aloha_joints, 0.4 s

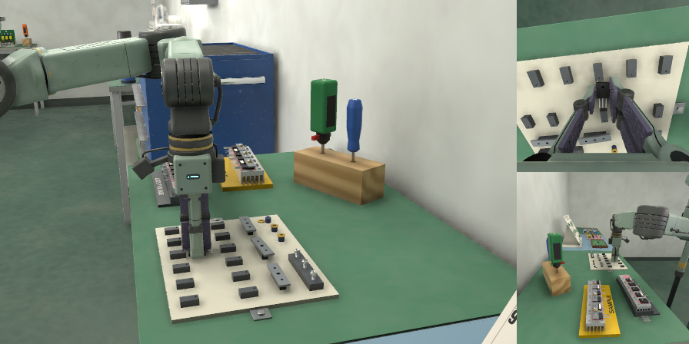R joints -32 95 90 125 86 87 91, 561 -204 785, 0 0 -100, 8 100 0, 19. Torso joints 596. Base. Camera 499 -941 1130, 20 93 -30, 98 -22 -1
[-0.552, 1.663, 1.571, 2.190, 1.495, 1.515, 1.586, 0.16, 0.596, 0.000, 0.000, 0.000]

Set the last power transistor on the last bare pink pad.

[-0.614, 1.739, 1.453, 2.200, 1.369, 1.563, 1.402, 0.10, 0.596, 0.000, 0.000, 0.000]
